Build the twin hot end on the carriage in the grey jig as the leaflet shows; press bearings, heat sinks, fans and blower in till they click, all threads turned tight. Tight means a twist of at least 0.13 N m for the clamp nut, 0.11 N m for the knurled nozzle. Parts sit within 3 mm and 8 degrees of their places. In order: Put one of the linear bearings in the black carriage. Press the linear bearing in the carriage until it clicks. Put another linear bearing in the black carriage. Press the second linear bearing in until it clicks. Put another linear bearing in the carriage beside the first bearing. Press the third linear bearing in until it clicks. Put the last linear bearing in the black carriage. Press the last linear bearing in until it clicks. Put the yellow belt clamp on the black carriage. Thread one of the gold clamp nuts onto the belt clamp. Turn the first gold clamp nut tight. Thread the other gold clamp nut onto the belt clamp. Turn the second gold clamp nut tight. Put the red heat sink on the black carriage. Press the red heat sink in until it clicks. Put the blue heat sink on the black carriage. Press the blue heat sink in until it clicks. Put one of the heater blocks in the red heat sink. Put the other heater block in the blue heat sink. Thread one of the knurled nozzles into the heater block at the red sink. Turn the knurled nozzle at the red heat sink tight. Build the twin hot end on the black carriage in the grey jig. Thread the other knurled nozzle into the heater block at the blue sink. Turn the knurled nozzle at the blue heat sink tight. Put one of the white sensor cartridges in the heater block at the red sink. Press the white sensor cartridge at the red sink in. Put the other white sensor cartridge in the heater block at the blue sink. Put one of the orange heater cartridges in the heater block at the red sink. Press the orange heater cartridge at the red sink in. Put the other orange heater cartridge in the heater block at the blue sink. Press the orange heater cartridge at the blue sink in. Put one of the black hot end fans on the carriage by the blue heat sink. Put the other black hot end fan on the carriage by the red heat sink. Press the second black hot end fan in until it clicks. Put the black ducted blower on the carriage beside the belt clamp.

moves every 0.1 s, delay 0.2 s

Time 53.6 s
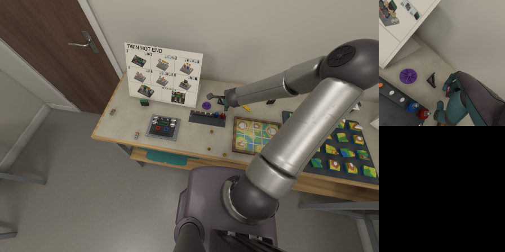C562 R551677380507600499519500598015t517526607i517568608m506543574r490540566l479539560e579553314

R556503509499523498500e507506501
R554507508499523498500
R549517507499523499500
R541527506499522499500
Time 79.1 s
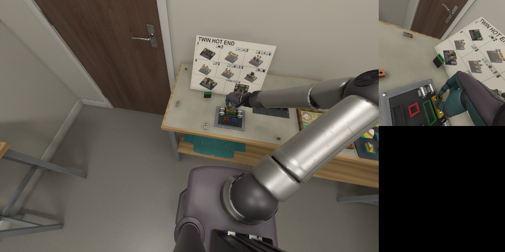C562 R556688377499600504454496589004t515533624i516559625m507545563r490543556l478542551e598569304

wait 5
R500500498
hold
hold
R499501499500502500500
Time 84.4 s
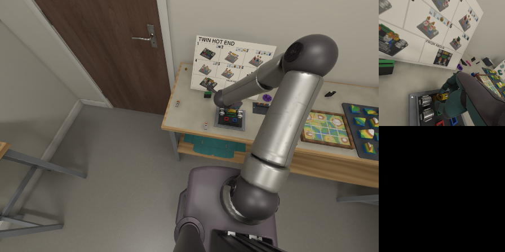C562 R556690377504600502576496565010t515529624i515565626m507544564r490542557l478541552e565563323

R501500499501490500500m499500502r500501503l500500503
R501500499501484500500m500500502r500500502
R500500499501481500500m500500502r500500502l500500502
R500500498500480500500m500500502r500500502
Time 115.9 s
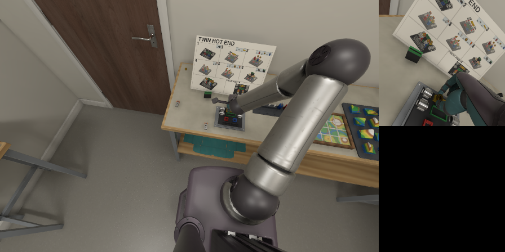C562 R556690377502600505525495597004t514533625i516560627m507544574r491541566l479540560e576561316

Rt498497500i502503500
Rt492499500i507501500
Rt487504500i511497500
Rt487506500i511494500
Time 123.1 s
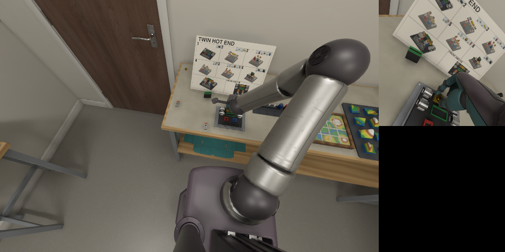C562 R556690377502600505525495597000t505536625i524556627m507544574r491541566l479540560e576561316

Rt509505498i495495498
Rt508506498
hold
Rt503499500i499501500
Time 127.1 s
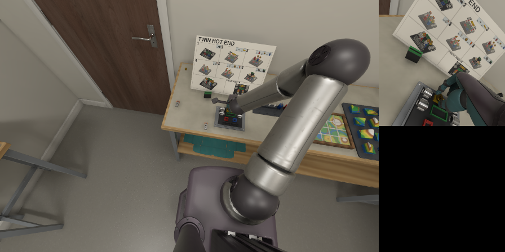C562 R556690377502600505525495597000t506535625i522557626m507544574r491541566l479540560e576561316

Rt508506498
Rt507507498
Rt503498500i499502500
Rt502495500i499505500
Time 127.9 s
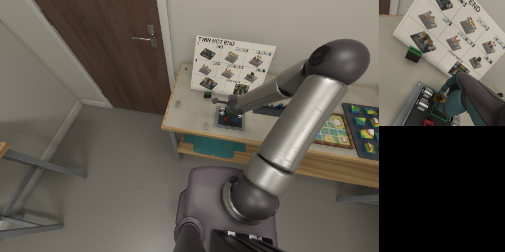C562 R556690377502600505525495597010t516529625i515563627m507544574r491541566l479540560e576561316

Rt491507500i509493500
Rt498508500i503493499
Rt504508499i497492498
Rt507508499i495492498
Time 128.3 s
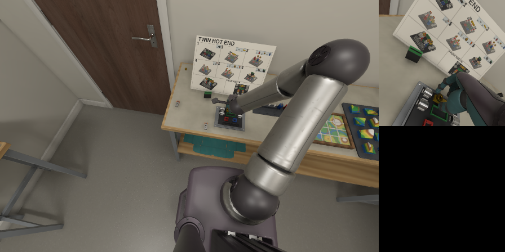C562 R556690377502600505525495597004t502533625i528560627m507544574r491541566l479540560e576561316

Rt507504500i496495499
hold
Rt507503499i497496498
Rt508503499i496497498
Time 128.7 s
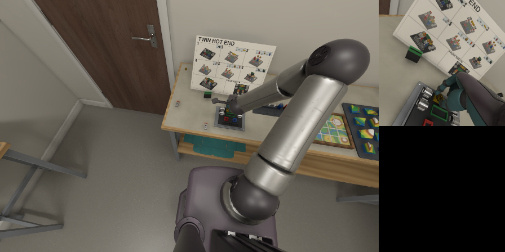C562 R556690377502600505525495597000t504537625i526555626m507544574r491541566l479540560e576561316

Rt509503499i495497498
Rt509504499i494496498
Rt509505498i495495498
Rt508506498i496494498
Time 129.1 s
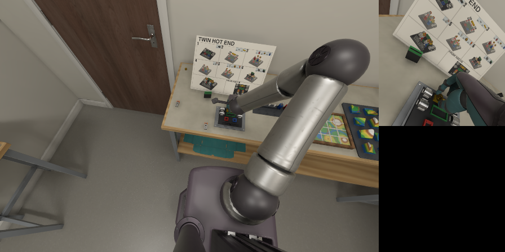C562 R556690377502600505525495597001t507535625i522557626m507544574r491541566l479540560e576561316

Rt507507498
Rt504499500i499501500
Rt502496500i499504500
Rt501495500i499504500
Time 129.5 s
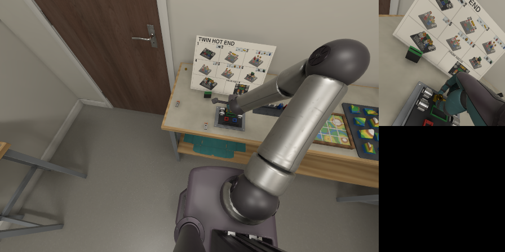C562 R556690377502600505525495597004t513533625i516560627m507544574r491541566l479540560e576561316

Rt497497500i503503500
Rt491500500i508500500
Rt487505500i512496500
Rt488507500i511494500
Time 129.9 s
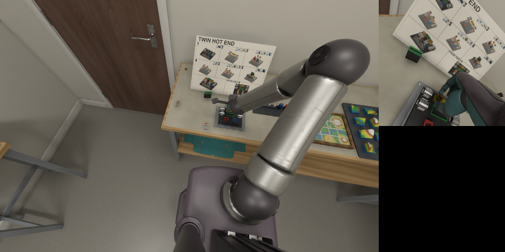C562 R556690377502600505525495597010t515529625i515563627m507544574r491541566l479540560e576561316

Rt495507500i505493500
Rt502508500i499492499
Rt506509499i495491498
Rt507506499
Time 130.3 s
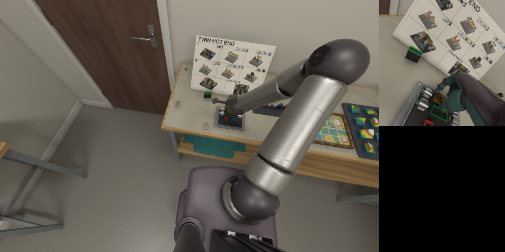C562 R556690377502600505525495597003t501534625i529559627m507544574r491541566l479540560e576561316

Ri497496499
Rt507503499i497496498
Rt507503499i496497498
Rt508503499i495497498
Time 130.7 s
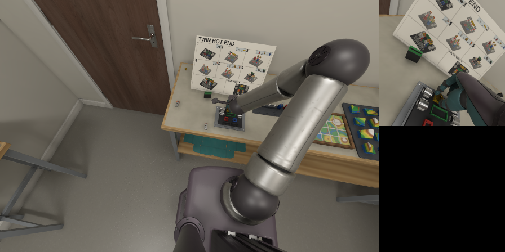C562 R556690377502600505525495597000t504537625i525555627m507544574r491541566l479540560e576561316

Rt509504499i495496498
Rt509505499i495495498
Rt509506498i496494498
Rt508507498
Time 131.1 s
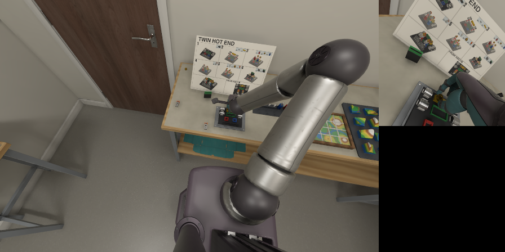C562 R556690377502600505525495597002t508534625i521558627m507544574r491541566l479540560e576561316

Rt505500500i498500500
Rt503497500i499503500
Rt502495500i499504500
Rt499496500i501503500
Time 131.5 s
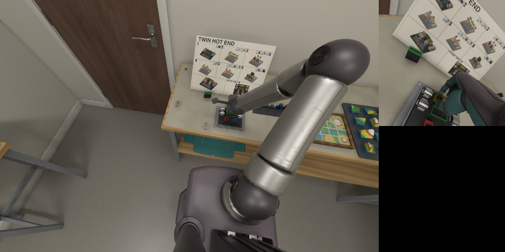C562 R556690377502600505525495597005t514532625i516560627m507544574r491541566l479540560e576561316

Rt493499500i506501500
Rt488503500i511497500
Rt487506500i512494500
Rt492507500i507493500
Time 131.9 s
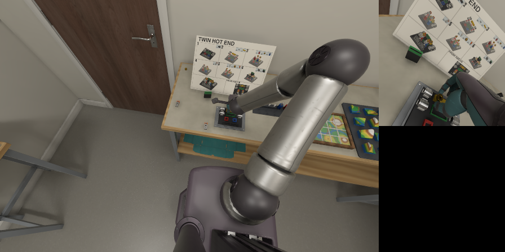C562 R556690377502600505525495597011t514528625i517564627m507544574r491541566l479540560e576561316

Rt499508500i501493499
Rt505509499i496492498
Rt507508499i495492498
Rt507505500i497496499
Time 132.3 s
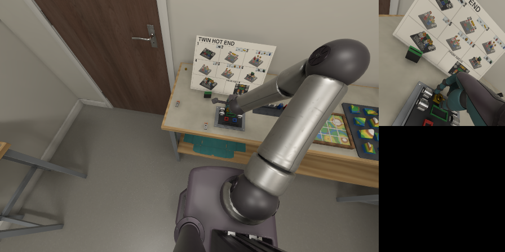C562 R556690377502600505525495597001t502535625i528557627m507544574r491541566l479540560e576561316

Rt506503500i497496499
Rt507503499i497496498
Rt508503499i496497498
Rt509504499i495496498
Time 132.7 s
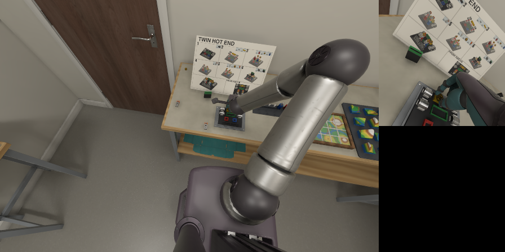C562 R556690377502600505525495597000t505537625i525555627m507544574r491541566l479540560e576561316

Rt510504499i495496498
Rt509505498i495495498
Rt509506498
hold
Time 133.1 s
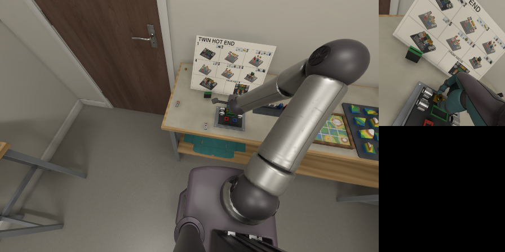C562 R556690377502600505525495597003t509534625i520559627m507544574r491541566l479540560e576561316

Rt503499500i499501500
Rt502496500i499504500
Rt500495500i499504500
Rt495497500i503502500
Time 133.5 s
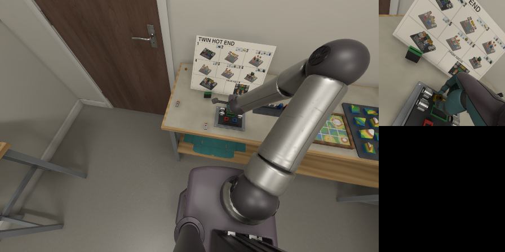C562 R556690377502600505525495597005t515532625i516560627m507544574r491541566l479540560e576561316

Rt489501500i509499500
Rt487505500i513495500
Rt490507500i510494500
Rt497508499i504493499
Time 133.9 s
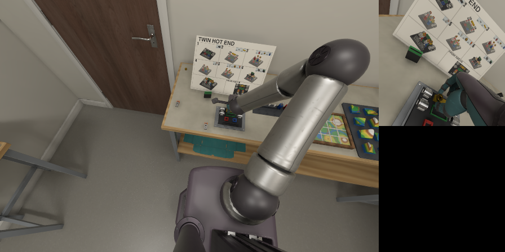C562 R556690377502600505525495597010t511528625i519563627m507544574r491541566l479540560e576561316

Rt503508499i498492498
Rt506509499i495492498
Rt507505500
Rt506504500i496496499
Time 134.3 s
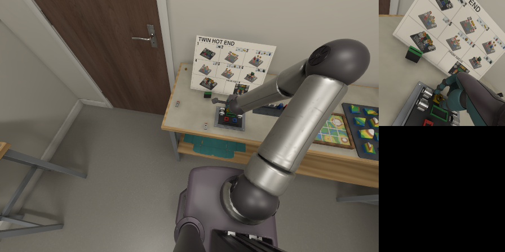C562 R556690377502600505525495597000t503537625i528555626m507544574r491541566l479540560e576561316

Rt507503500
Rt507503499i496496498
Rt509503499i496497498
Rt510504499i495496498
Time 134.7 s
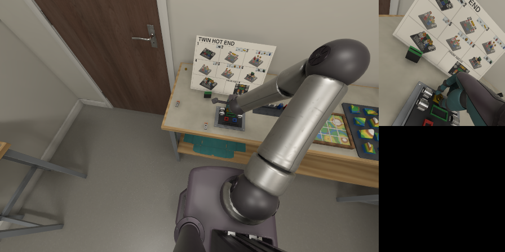C562 R556690377502600505525495597000t505537625i524556627m507544574r491541566l479540560e576561316

Rt510505498i495495498
Rt509506498i496494498
hold
Rt504500500i498500500
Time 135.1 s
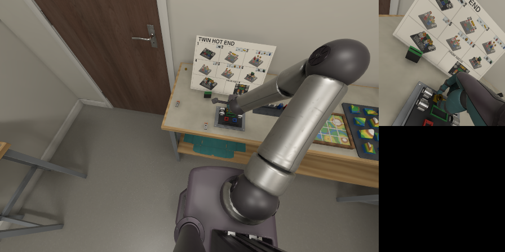C562 R556690377502600505525495597003t510533625i519559627m507544574r491541566l479540560e576561316

Rt503497500i499503500
Rt502495500i499504500
Rt498496500i502503500
Rt492499500i507501500
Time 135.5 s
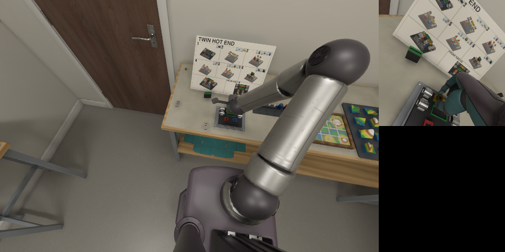C562 R556690377502600505525495597006t515531625i515561627m507544574r491541566l479540560e576561316

Rt487504500i511497500
Rt487507500i511494500
Rt493508499i506493499
Rt500508500i500492499
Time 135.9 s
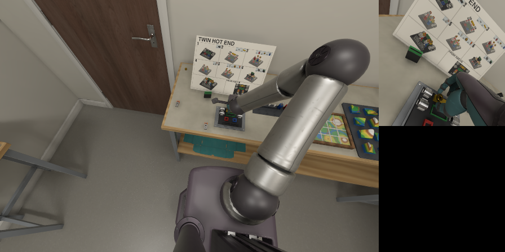C562 R556690377502600505525495597010t509529625i522563627m507544574r491541566l479540560e576561316

Rt506508499i496492498
Rt507507499i495493498
Rt507504500i497496499
Rt507503500i497496499
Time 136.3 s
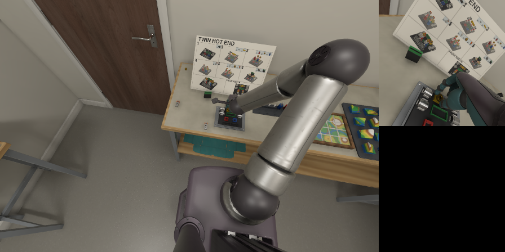C562 R556690377502600505525495597000t502537625i527555626m507544574r491541566l479540560e576561316

Rt508503500i497496499
Ri496497498
Rt509504499i495496498
Rt510504498i495496498
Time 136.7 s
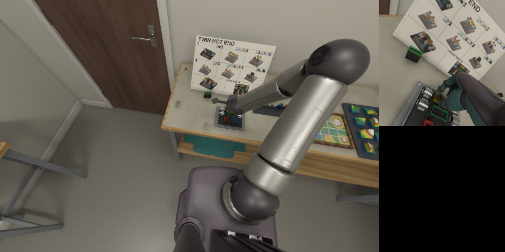C562 R556690377502600505525495597000t505536625i524556627m507544574r491541566l479540560e576561316

Rt510505498i495495498
R501500499t509506498
hold
Rt503498500i499502500
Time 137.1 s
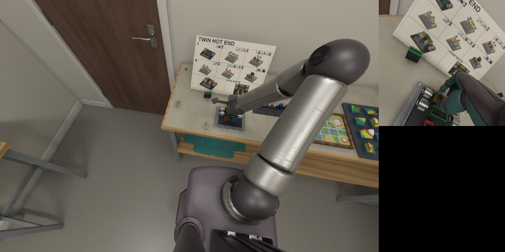C562 R556690377502600505525495597004t511533625i518559627m507544574r491541566l479540560e576561316

Rt501495500i499505500
Rt499496500i500504500
Rt494498500i505502500
Rt489502500i510498500
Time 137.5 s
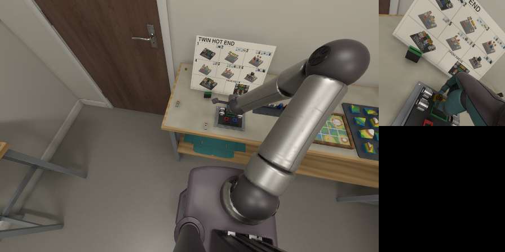C562 R556690377502600505525495597007t516531625i515562627m507544574r491541566l479540560e576561316

Rt487506500i512495500
Rt491507500i509493500
Rt498508499i503493499
Rt504508499i497492498
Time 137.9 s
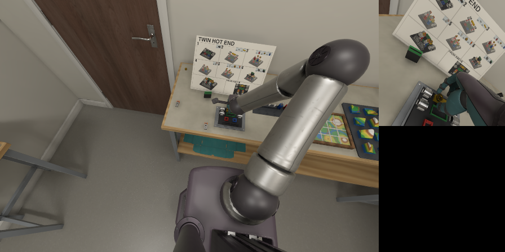C562 R556690377502600505525495597009t508529625i522563627m507544574r491541566l479540560e576561317

Rt507508499i495492498
Rt507504500i496495499
hold
Rt507503499i497496498
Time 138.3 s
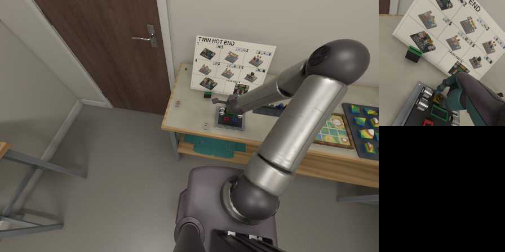C562 R556690377502600505525495597000t504537625i526555626m507544574r491541566l479540560e576561317

Rt508503499i496496498
Rt509503499i495497498
Rt509504499i494496498
Rt509505498i495495498
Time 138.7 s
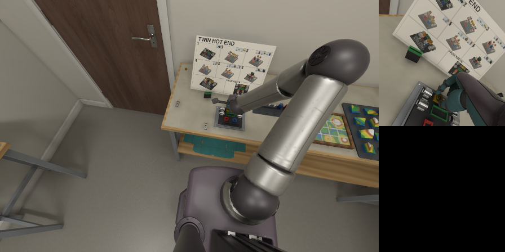C562 R556690377502600505525495597000t506536625i524556626m507544574r491541566l479540560e576561316

Rt509506498i496494498
hold
Rt504499500i499501500
Rt502496500i499504500
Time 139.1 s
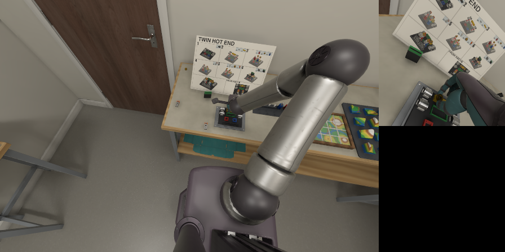C562 R556690377502600505525495597004t511533625i517559627m507544574r491541566l479540560e576561316

Rt501496500i499504500
Rt497497500i503503500
Rt491500500i508500500
Rt487504500i512496500
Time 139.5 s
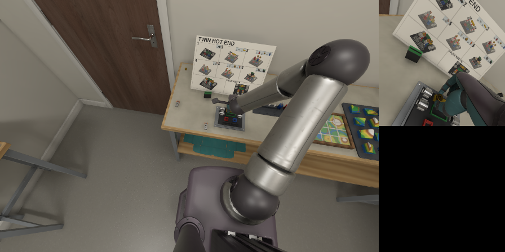C562 R556690377502600505525495597009t516529625i515563627m507544574r491541566l479540560e576561316

Rt488507500i511494500
Rt494508500i505493500
Rt502508500i499492499
Rt507509499i495491498
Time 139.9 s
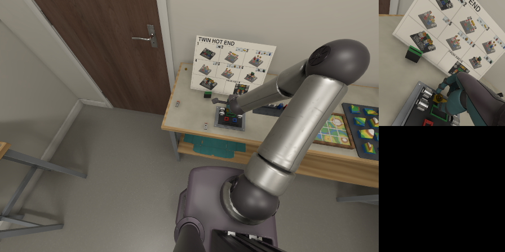C562 R556690377502600505525495597008t505530625i525562627m507544574r491541566l479540560e576561317

Rt508505499
Ri496496499
Rt507503499
Ri496496498
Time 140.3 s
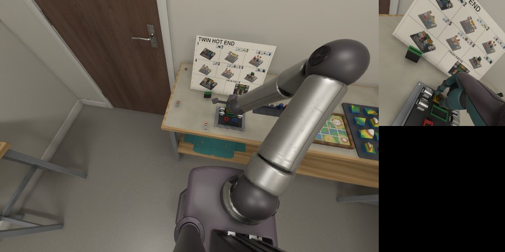C562 R556690377502600505525495597000t504537625i526555626m507544574r491541566l479540560e576561317

Rt508504499i496496498
Rt509504499i495496498
Rt509505499i495496498
Rt509506499i496495498
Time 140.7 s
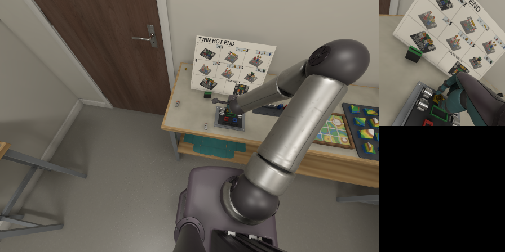C562 R556690377502600505525495597000t506535625i523556627m507544574r491541566l479540560e576561316

Rt508507498
Rt505500500i498500500
Rt503497500i498503500
Rt502495500i499504500
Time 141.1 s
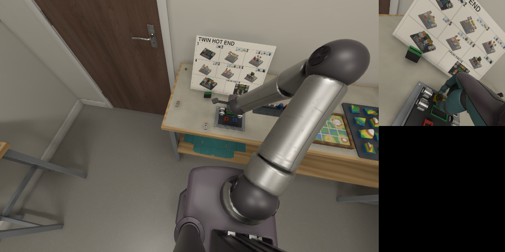C562 R556690377502600505525495597004t513533625i516560627m507544574r491541566l479540560e576561316

Rt499496499i501503499
Rt493499500i506501500
Rt488503500i511498500
Rt487506500i512495500
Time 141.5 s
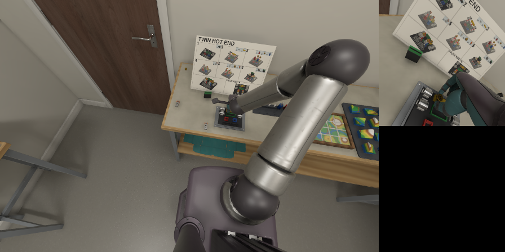C562 R556690377502600505525495597010t516529625i515563627m507544574r491541566l479540560e576561317

Rt492507500i507493500
Rt499508499i501493499
Rt505509499i496492498
Rt507508499i495492498
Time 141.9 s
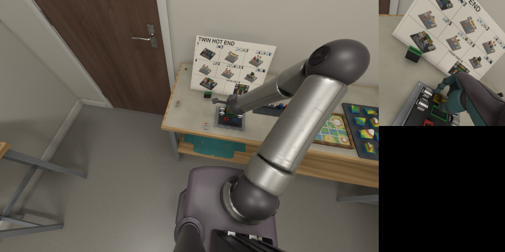C562 R556690377502600505525495597004t502532625i528559627m507544574r491541566l479540560e576561317

Rt507504500i497495499
Ri497496499
Rt507503499i497496498
Rt508503499i496497498
